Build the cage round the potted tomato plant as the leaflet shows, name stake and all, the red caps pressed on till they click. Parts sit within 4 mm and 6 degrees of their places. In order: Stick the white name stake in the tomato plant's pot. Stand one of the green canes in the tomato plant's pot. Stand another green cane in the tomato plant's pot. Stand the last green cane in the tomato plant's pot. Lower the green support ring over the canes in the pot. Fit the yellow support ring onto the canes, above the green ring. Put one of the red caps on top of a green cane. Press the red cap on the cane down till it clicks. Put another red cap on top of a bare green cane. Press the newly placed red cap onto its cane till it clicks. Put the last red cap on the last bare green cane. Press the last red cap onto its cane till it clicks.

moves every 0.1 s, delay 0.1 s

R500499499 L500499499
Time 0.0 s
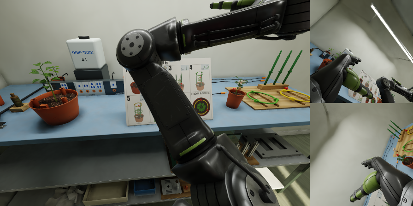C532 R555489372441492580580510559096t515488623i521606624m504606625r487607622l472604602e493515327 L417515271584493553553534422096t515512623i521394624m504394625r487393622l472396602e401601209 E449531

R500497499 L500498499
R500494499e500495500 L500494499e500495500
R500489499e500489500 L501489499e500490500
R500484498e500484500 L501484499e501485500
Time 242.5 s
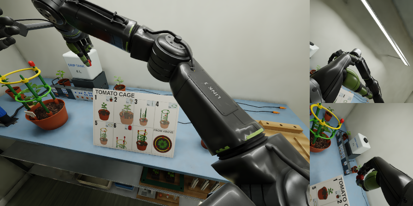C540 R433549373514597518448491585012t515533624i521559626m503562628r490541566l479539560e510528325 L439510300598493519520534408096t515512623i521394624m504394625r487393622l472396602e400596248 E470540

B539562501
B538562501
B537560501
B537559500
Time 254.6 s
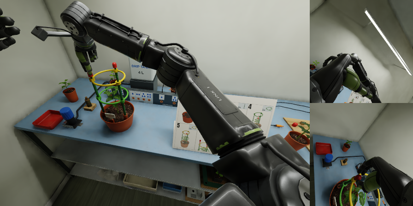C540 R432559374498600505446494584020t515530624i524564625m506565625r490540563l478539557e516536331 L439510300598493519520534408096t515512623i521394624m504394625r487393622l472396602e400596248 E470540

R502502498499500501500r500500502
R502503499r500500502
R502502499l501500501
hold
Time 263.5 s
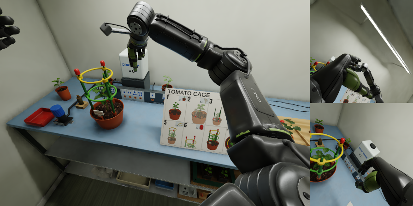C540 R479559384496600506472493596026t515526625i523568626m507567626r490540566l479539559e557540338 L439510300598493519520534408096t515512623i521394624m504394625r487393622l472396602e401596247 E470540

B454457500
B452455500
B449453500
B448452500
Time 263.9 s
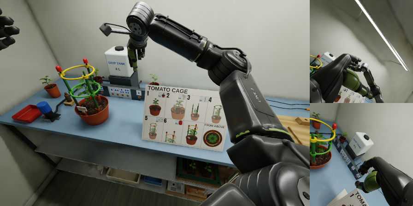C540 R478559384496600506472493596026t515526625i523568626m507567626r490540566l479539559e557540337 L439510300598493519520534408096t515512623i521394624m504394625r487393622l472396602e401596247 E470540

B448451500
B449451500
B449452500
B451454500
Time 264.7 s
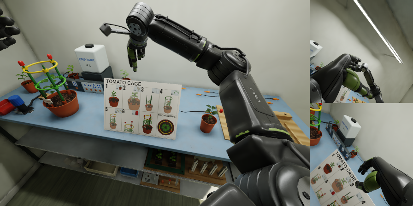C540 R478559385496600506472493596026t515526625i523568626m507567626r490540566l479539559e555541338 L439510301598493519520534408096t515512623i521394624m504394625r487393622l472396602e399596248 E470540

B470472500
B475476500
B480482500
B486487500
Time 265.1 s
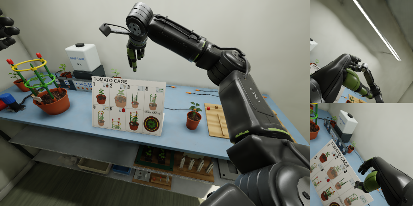C540 R477559385496600506472493596026t515526625i523568626m507567626r490540566l479539559e554541338 L438510301598493519520534408096t515512623i521394624m504394625r487393622l472396602e399596248 E470540

B492493499
hold
hold
hold
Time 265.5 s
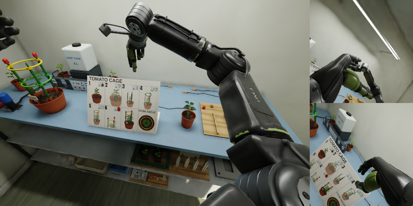C540 R477559385496600506472493596026t515526625i523568626m507567626r490540566l479539559e554541338 L438510301598493519520534408096t515512623i521394624m504394625r487393622l472396602e399596248 E470540

hold
hold
R509500499500501500500
R516503502500502500500
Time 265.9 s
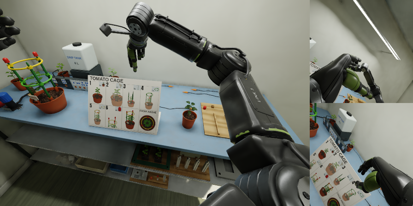C540 R478559384496600506472493596026t515526625i523568626m507567626r490540566l479539559e556540338 L439510300598493519520534408096t515512623i521394624m504394625r487393622l472396602e400596247 E470540

R527507506500503500500
R537510508500504501500
R544513509500505501500
R546515510501506501500 L501499499
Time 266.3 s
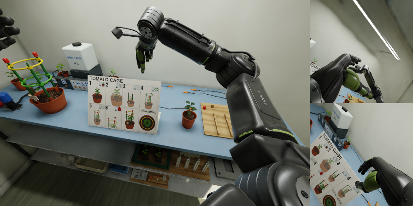C540 R489562387496600506476493597026t515526625i523568626m507567626r490540566l479539559e565544337 L439510300598493519520534408096t515512623i521394624m504394625r487393622l472396602e400596248 E470540

R545517510500506500500
R542517510500506500500e529508489
R539518511500506501500e529507487
R538519510500506501500
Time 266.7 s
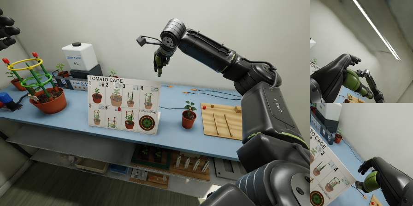C540 R508570392495600507485493599026t515526625i523568626m507567626r490540566l479539559e579548332 L439510301598493519520534408096t515512623i521394624m504394625r487393622l472396602e400596248 E470540

R537521510500506500500
R536522510501506500500
R535523510501506500500
R536524510500506501500
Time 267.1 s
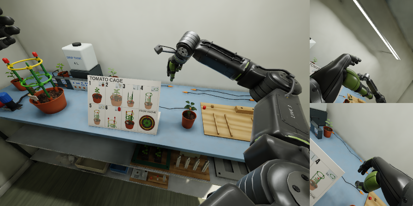C540 R524579397495600508494492599026t515526625i523568626m507567626r490540566l479539559e590552327 L439510301598493519520534408096t515512623i521394624m504394625r487393622l472396602e400596248 E470540

R537527511500507501500
R538530511501508501500
R538532510501508500500
R538532510500508500500
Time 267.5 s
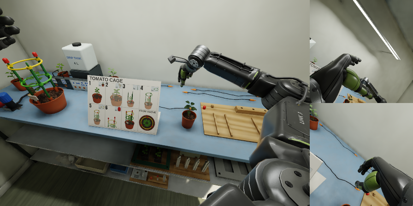C540 R540592403495599508504492600026t515526625i523568626m507567626r490540566l479539559e597556321 L439510301598493519520534408096t515512623i521394624m504394625r487393622l472396602e400596248 E470540

R537533509500508501500
R536533508501508501500
R536532506501508501500
R536532505501508501500
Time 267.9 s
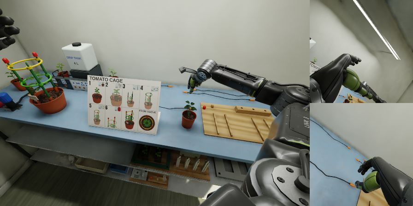C540 R556606407495599509516492598026t515526625i523568626m507567626r490540566l479539559e602558317 L439510301598493519520534408096t515512623i521394624m504394625r487393622l472396602e400596248 E470540

R536531503501508500500
R536530502501508500500
R537528500500508501500
R535526498500507501500
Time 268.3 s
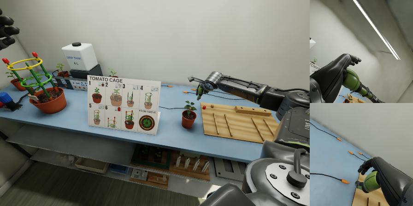C540 R572621410495599511527491596026t515526625i523568626m507567626r490540566l479539559e604560314 L439510301598493519520534408096t515512623i521394624m504394625r487393622l472396602e400596248 E470540

R529520498501506500500
R521514498501505500500
R511507498
R504501498
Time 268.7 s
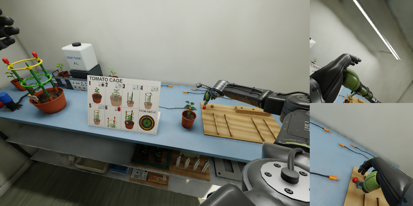C540 R585630409495599511536491593026t515526625i523568626m507567626r490540566l479539559e606561313 L439510301598493519520534408096t515512623i521394624m504394625r487393622l472396602e399596248 E470540

hold
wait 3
R499498499
R498498499
hold
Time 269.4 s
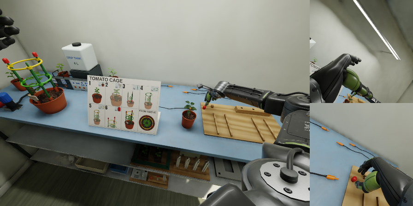C540 R586631409495599511537491593026t515526625i523568626m507567626r490540566l479539559e606561312 L438510301598493519520534408096t515512623i521394624m504394625r487393622l472396602e399596248 E470540

hold
hold
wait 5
R500504499e497498505
R500509500e495499506
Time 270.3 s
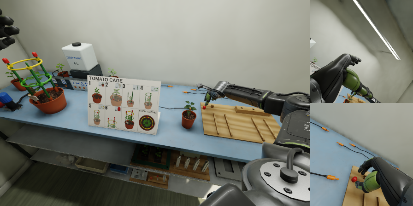C540 R586631409495599512537491593026t515526625i523568626m507567626r490540566l479539559e606561312 L439510301598493519520534408096t515512623i521394624m504394625r487393622l472396602e399596248 E470540

R499513501e494505506
R499517501
R499517501
R499514501
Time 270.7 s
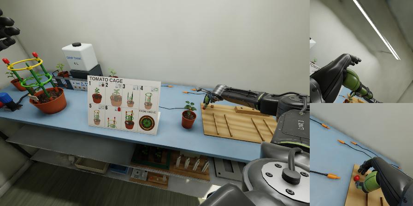C540 R586638410495599511537491593026t515526625i523568626m507567626r490540566l479539559e604563315 L438510301598493519520534408096t515512623i521394624m504394625r487393622l472396602e400596248 E470540

R499510500
R500505499
R499501499
hold
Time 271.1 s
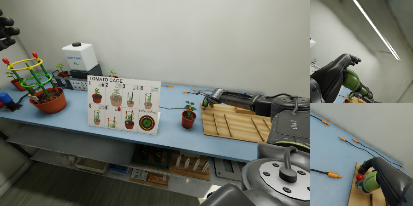C540 R586643411495599511536491593026t515526625i523568626m507567626r490540566l479539559e602565316 L439510301598493519520534408096t515512623i521394624m504394625r487393622l472396602e400596247 E470540

hold
hold
Rt501508500i498497500m498497501
hold
Ri499497500
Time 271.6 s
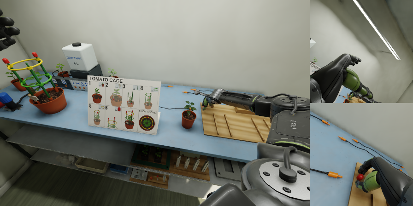C540 R586643411495599511536491593021t515530625i522566626m506566626r490540566l479539559e602565316 L439510301598493519520534408096t515512623i521394624m504394625r487393622l472396602e400596247 E470540

Ri500497500m499497500
Ri500497500m499497500
Rt499502499i500497500
Rt499501499i500497500m499497500
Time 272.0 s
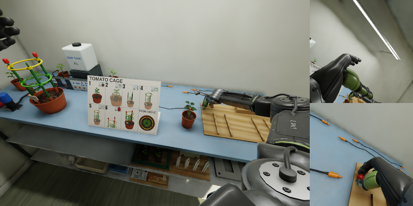C540 R586643411495599512536491593015t516533625i522562626m504563627r490540566l479539559e602565316 L439510301598493519520534408096t515512623i521394624m504394625r487393622l472396602e400596247 E470540

Ri500497500m499497500
Rt499503499m499496500
Rt499505499i499497500
Rt500507499
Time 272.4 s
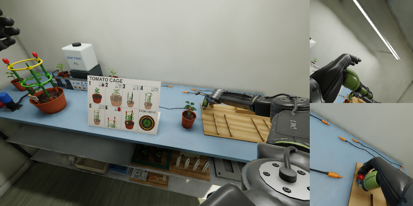C540 R586643411495599512536491593013t515533624i522560626m502562628r490540566l479539559e602565316 L439510301598493519520534408096t515512623i521394624m504394625r487393622l472396602e400596247 E470540

R500499498
hold
R500496498
R500491499t499501499
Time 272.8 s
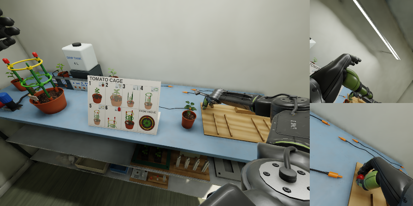C540 R586643411495599512536491593012t515534625i521560626m502562628r490540566l479539559e602565316 L439510301598493519520534408096t515512623i521394624m504394625r487393622l472396602e400596248 E470540

R497483499
R494475497
R488468495500498500500t500504498i500497499
R482464494500497500500t500506498
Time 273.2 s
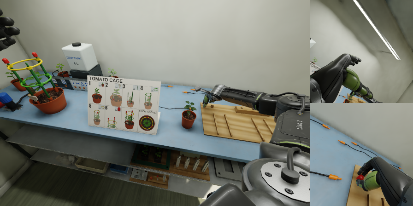C540 R584635410495599512536491593013t514532624i521559626m502561628r490540566l479539559e603563315 L439510301598493519520534408096t515512623i521394624m504394625r487393622l472396602e400596247 E470540

R475462493500497500500t500507498
R470460492500496500500
R468459491500495500500
R468459490500496500500
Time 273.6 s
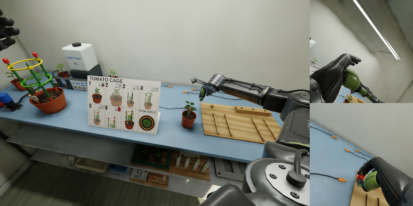C540 R573619408494599511531491595012t514533624i521559626m502562628r490540566l479539559e606560313 L438510301598493519520534408096t515512623i521394624m504394625r487393622l472396602e400596248 E470540

R467460489500496500500
R466462489499495500500
R465463489499494500500
R464464489500494500500
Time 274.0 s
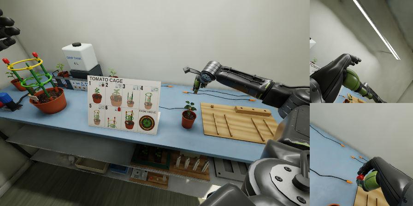C540 R559603404494599510525491596012t514533624i521559626m502562628r490540566l479539559e605558314 L439510301598493519520534408096t515512623i521394624m504394625r487393622l472396602e400596248 E470540

R464465488500494500500e490493512
R463465487500494500500e488493513
R462467487500494500500e485494514
R460470487500493500500e482494514
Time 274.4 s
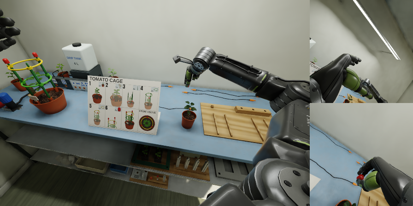C540 R543588399493599510516491598012t514533624i521559626m502562628r490540566l479539559e601555318 L439510301598493519520534408096t515512623i521394624m504394625r487393622l472396602e400596247 E470540

R461473487500493500500
R461476487500493500500
R459478486500493500500
R457479486500492500500
